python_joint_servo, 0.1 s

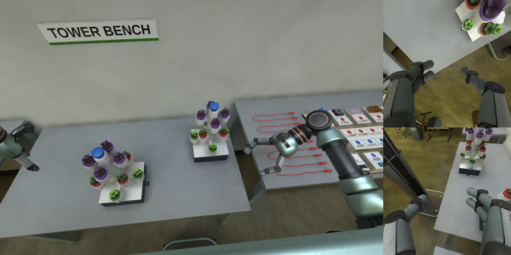R joints 4 42 96 98 -104 0, 382 -262 1080, -22 79 -57, 96 27 0, 75, tips 0 -47 146, 12 46 146, -12 46 147. L joints 3 69 106 61 -99 65, 428 518 1122, 4 16 -99, -62 -77 -15, 52, tips 0 35 146, 12 -33 147, -12 -34 146. Torso joints 879. Base. Head -5 52. Camera 128 -6 1634, 61 -5 -79, -9 -100 0
right.servo_j([0.065, 0.725, 1.680, 1.707, -1.815, 0.008])
right.gripper.move(0.075)
right.move_thumb(0.000, -0.047, 0.146)
right.move_index(0.012, 0.046, 0.146)
right.move_middle(-0.012, 0.046, 0.147)
left.servo_j([0.059, 1.199, 1.855, 1.062, -1.731, 1.143])
left.gripper.move(0.052)
left.move_thumb(0.000, 0.035, 0.146)
left.move_index(0.012, -0.033, 0.147)
left.move_middle(-0.012, -0.034, 0.146)
torso.move(0.879)
base.move(0.000, 0.000, 0.000)
head.move(-0.088, 0.907)

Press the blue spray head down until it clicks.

finish()
